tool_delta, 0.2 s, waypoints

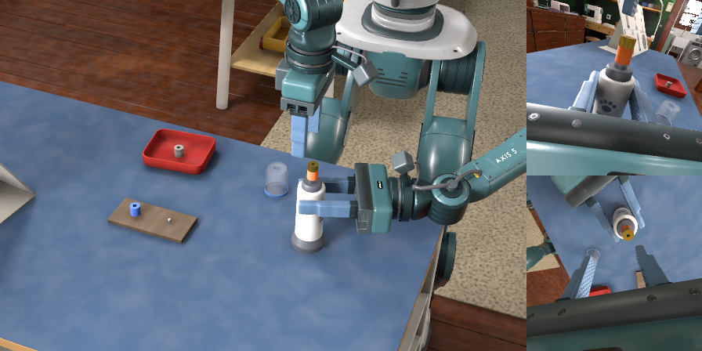R 74 733 1037, 0 100 -1, -33 -1 -95, 58. L 77 822 1007, -100 0 2, 2 0 100, 40. Camera 913, 1 61 79, 100 -2 0

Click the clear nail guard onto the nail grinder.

R438424568499500452500 L500500500499500501461
